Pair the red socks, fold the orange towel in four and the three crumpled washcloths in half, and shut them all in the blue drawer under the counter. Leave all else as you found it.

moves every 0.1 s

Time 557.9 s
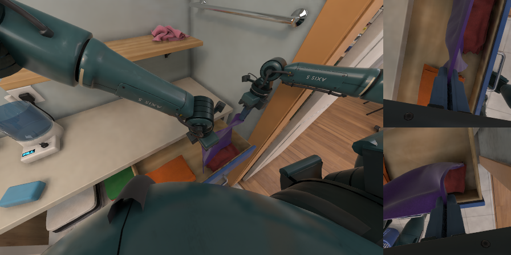C549 R555605350483599500582514555003e616541297 L510606319511594532555521419003e444510285 E480549

R496521507 L495520506e490525510
R492516511 L492515511e486525509
R489510516e487496517 L488511516e483523507
R488507518 L486507519e483516504
R487505519 L486506520e488510502
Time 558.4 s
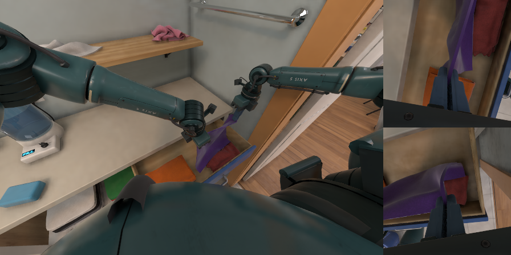C549 R550612357484599499582514555003e610540304 L505613327512594532555521419003e438522289 E480549

R487506518 L487506518
R487506519 L487506518
R488507519 L487506519501500501500
R488507519 L487506519502500501500
R488507519 L487506518502500501500
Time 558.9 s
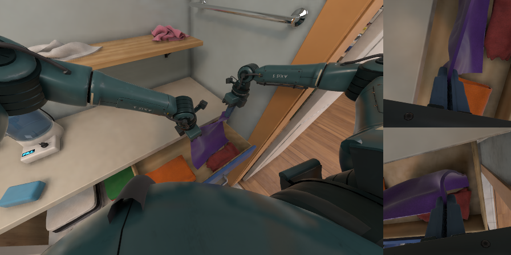C549 R543615366483599499582514555003e601541313 L498616336511594534555523420003e434526290 E480549

R487507519 L487507518502500501500
R487508518 L487508519503501502500
R488509517 L488508518503501503500
R490509515 L490508515503500502500
R492507513 L491507512503500502500
